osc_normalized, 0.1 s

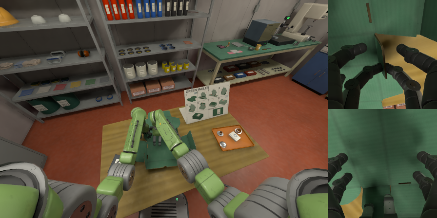R 490 57 50, 0 4 -100, -100 0 0, 107, tips 19 -61 146, 18 62 146, -18 61 147, -18 -62 146. L 500 158 58, 1 0 -100, 1 100 0, 44, tips 18 29 145, 18 -32 146, -18 -4 145, -18 8 146. Base. Camera 110 2 814, 65 1 -76, 2 -100 0

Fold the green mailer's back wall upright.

[-0.001, -0.009, 0.014, 0.000, 0.000, -0.035, -0.66, 0.000, 0.016, 0.000, 0.000, -0.018, 0.000, 0.000, -0.014, 0.000, 0.000, 0.022, -0.001, 0.000, 0.000, 0.000, 0.000, 0.000, 0.000, 0.29, 0.000, 0.000, 0.000, 0.000, 0.000, 0.000, 0.000, 0.000, 0.000, 0.000, 0.000, 0.000, 0.000, 0.000, 0.000]
